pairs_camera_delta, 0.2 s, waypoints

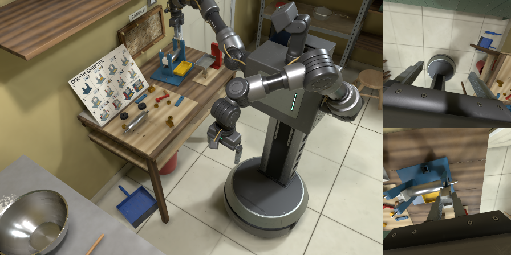R -87 -597 1920, 5 68 73, 46 -66 59, 24. L 119 93 1115, 5 68 73, -75 -46 48, 110. Base. Camera 1213, -5 -68 -73

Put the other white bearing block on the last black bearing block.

R: position x=+1 y=+10 z=+10 rotation rx=+0.1 ry=+0.0 rz=+0.0 grip=-23 | L: position x=+0 y=+1 z=+0 | base forward=+0 left=+0 turn_left=+0.0
